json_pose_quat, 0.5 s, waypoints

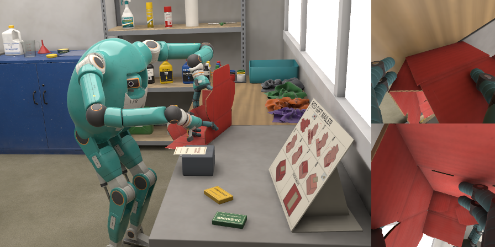R 572 -106 839, 22 83 -52, -94 4 -33, 73, tips 0 -45 145, 12 44 146, -12 45 147. L 466 122 885, 43 -29 -85, 89 -3 46, 110, tips 0 64 145, 12 -63 147, -12 -63 147. Base. Camera 1409 -1762 1463, -47 83 -30, 88 48 -4
{"right": {"position": [0.572, -0.106, 0.839], "rotation": [0.440, -0.660, 0.569, 0.216], "gripper": 0.073, "thumb": [0.000, -0.045, 0.145], "index": [0.012, 0.044, 0.146], "middle": [-0.012, 0.045, 0.147]}, "left": {"position": [0.466, 0.122, 0.885], "rotation": [0.262, 0.716, 0.644, 0.067], "gripper": 0.110, "thumb": [0.000, 0.064, 0.145], "index": [0.012, -0.063, 0.147], "middle": [-0.012, -0.063, 0.147]}, "base": [0.000, 0.000, 0.000]}

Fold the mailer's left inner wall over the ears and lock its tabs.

{"right": {"position": [0.572, -0.106, 0.820], "rotation": [0.441, -0.664, 0.568, 0.204], "gripper": 0.081, "thumb": [0.000, -0.045, 0.146], "index": [0.012, 0.062, 0.147], "middle": [-0.012, 0.045, 0.146]}, "left": {"position": [0.443, 0.100, 0.884], "rotation": [0.260, 0.593, 0.756, 0.094], "index": [0.012, -0.063, 0.146]}}
